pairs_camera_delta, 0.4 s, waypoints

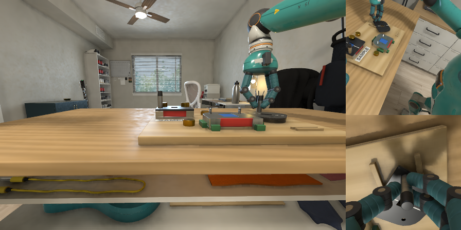R 255 -35 405, -2 100 2, 99 2 -14, 4, tips 0 -11 146, 12 12 147, -12 9 147. L -222 -259 124, 88 44 20, 27 -11 -96, 126, tips 0 75 145, 12 -74 147, -12 -74 147. Base. Camera 87, 0 -99 -17

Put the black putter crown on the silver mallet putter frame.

R: position x=-1 y=-4 z=-1 grip=-4 thumb thumb_x=+0 thumb_y=+10 thumb_z=-3 index index_x=+0 index_y=-9 index_z=-3 middle middle_x=+0 middle_y=-5 middle_z=-3
